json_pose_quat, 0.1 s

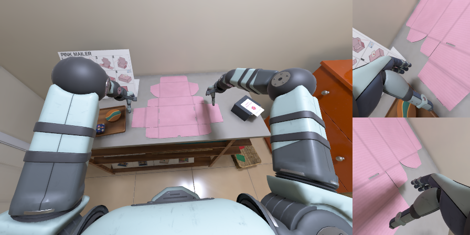R 645 -249 899, -17 -2 -99, 98 13 -17, 81, tips 13 -10 103, 18 89 104, 3 90 105, -11 90 102. L 608 208 924, -15 1 -99, -98 12 15, 81, tips 13 10 103, 18 -89 104, 3 -90 105, -11 -90 102. Base. Head -4 56. Camera 128 -6 1493, 56 -4 -83, -7 -100 0
{"right": {"position": [0.645, -0.249, 0.899], "rotation": [0.058, -0.657, -0.749, 0.061], "gripper": 0.081, "thumb": [0.013, -0.010, 0.103], "index": [0.018, 0.089, 0.104], "middle": [0.003, 0.090, 0.105], "ring": [-0.011, 0.090, 0.102]}, "left": {"position": [0.608, 0.208, 0.924], "rotation": [0.055, 0.662, -0.745, -0.054], "gripper": 0.081, "thumb": [0.013, 0.010, 0.103], "index": [0.018, -0.089, 0.104], "middle": [0.003, -0.090, 0.105], "ring": [-0.011, -0.090, 0.102]}, "base": [0.000, 0.000, 0.000], "head": [-0.070, 0.976]}

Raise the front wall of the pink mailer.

{"right": {"position": [0.650, -0.264, 0.879], "rotation": [0.060, -0.655, -0.751, 0.062]}, "left": {"position": [0.636, 0.185, 0.893], "rotation": [0.058, 0.660, -0.747, -0.058]}}
